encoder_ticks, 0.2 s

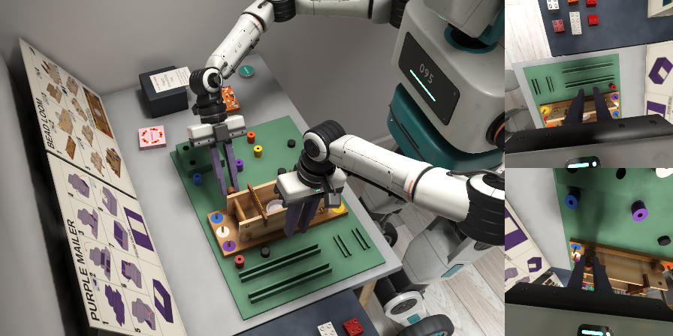R joints 84 35 -96 73 -57 57 -70, 559 -68 84, 1 64 -77, -100 -7 -7, 19. L joints 118 30 -117 105 -78 71 -17, 472 129 157, 15 1 -99, 99 8 15, 22. Torso joints 324. Base. Camera 758 681 1114, -20 -60 -78, -95 32 0
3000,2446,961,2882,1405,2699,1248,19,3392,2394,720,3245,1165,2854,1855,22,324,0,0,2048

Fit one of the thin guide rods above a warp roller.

3000,2437,960,2884,1401,2693,1258,9,3392,2394,720,3245,1164,2854,1855,22,324,0,0,2048
